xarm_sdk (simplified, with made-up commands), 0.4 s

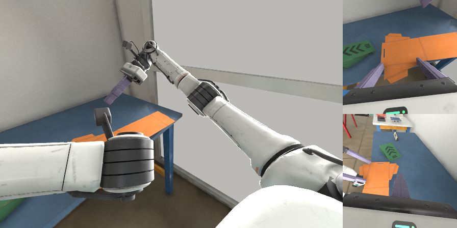R 629 -137 984, 3 79 -62, 100 -3 0, 0. L 445 -50 878, 73 11 -67, 15 -99 -1, 118. Base. Camera 140 -56 1186, 67 -53 -52, -62 -78 0
right.set_servo_cartesian([629.3, -137.5, 983.5, 179.8, -52.0, 88.4])
right.set_gripper_position(0)
left.set_servo_cartesian([445.4, -49.5, 878.1, -179.5, -47.9, 8.2])
left.set_gripper_position(785)
base.move(0.0, 0.0, 0.0)

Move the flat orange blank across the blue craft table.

right.set_servo_cartesian([625.1, -114.9, 914.3, 179.8, -52.0, 89.8])
left.set_servo_cartesian([443.8, -50.2, 873.0, -180.0, -48.9, 8.6])
left.set_gripper_position(759)
base.move(0.0, -0.1, 0.0)
